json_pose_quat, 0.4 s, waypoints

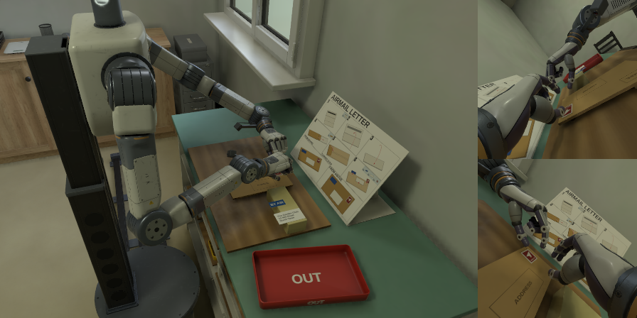R 528 -136 74, 48 17 -86, 81 29 50, 24, tips 15 25 125, 24 64 126, 7 64 126, -10 40 66, -21 39 59. L 538 -57 63, 1 -67 -74, -1 74 -67, 14, tips 15 -33 124, 21 -81 125, 7 -44 74, -10 -40 66, -23 -38 59. Base. Camera 58 -1005 854, 27 76 -60, 95 -32 2
{"right": {"position": [0.528, -0.136, 0.074], "rotation": [0.151, 0.558, 0.788, 0.213], "gripper": 0.024, "thumb": [0.015, 0.025, 0.125], "index": [0.024, 0.064, 0.126], "middle": [0.007, 0.064, 0.126], "ring": [-0.010, 0.040, 0.066], "little": [-0.021, 0.039, 0.059]}, "left": {"position": [0.538, -0.057, 0.063], "rotation": [0.004, -0.008, 0.934, -0.358], "gripper": 0.014, "thumb": [0.015, -0.033, 0.124], "index": [0.021, -0.081, 0.125], "middle": [0.007, -0.044, 0.074], "ring": [-0.010, -0.040, 0.066], "little": [-0.023, -0.038, 0.059]}, "base": [0.000, 0.000, 0.000]}

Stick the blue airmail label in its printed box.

{"right": {"position": [0.453, -0.164, 0.094], "rotation": [0.195, 0.594, 0.743, 0.238], "gripper": 0.019, "thumb": [0.015, 0.029, 0.125], "little": [-0.020, 0.039, 0.059]}, "left": {"position": [0.506, -0.059, 0.077], "rotation": [0.006, -0.022, 0.958, -0.284], "gripper": 0.018, "thumb": [0.015, -0.030, 0.124]}, "base": [0.000, -0.001, 0.000]}
